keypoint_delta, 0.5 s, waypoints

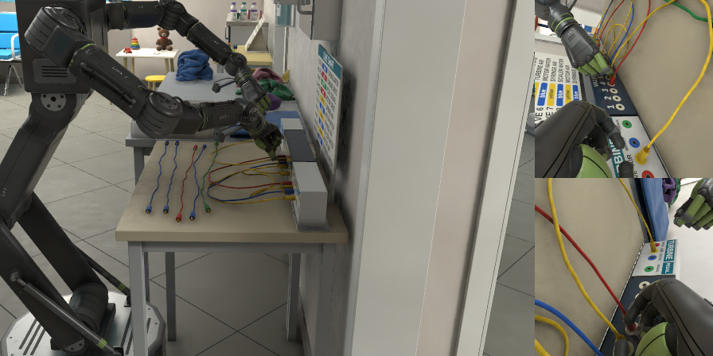R 45 553 1685, 58 81 2, -4 1 100, 8, tips 17 32 107, 17 65 108, 6 44 74, -10 40 66, -21 39 59. L 8 502 1950, 58 81 3, -5 0 100, 6, tips 17 -32 106, 18 -62 108, 6 -44 74, -10 -40 66, -21 -39 60. Base. Camera 597, 1 34 94, 100 -3 0

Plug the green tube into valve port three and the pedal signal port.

R450466422463503432490503417t500500500i500497500m500500500r500500500l501500500 L449499466458502567482501585t500500499i500501500m500500500r500500500l500500500 B500500500
